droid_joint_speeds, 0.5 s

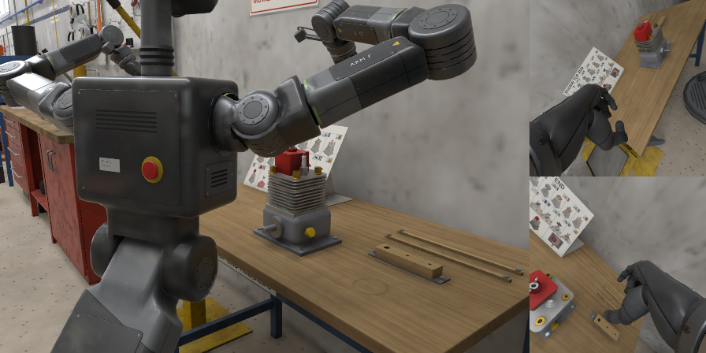R joints 150 62 -114 123 -90 88 -109, 409 -272 1132, 0 0 -100, 97 -26 0, 43, tips 15 7 124, 15 86 125, 6 44 74, -10 41 66, -21 40 59. L joints 139 76 -110 96 125 -83 -37, 412 362 1114, 0 0 -100, -50 87 1, 12, tips 17 -28 106, 17 -67 108, 6 -43 74, -10 -40 66, -21 -39 59. Torso joints 253. Base. Camera -688 -572 1233, 87 42 -24, 43 -90 -1

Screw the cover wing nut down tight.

done
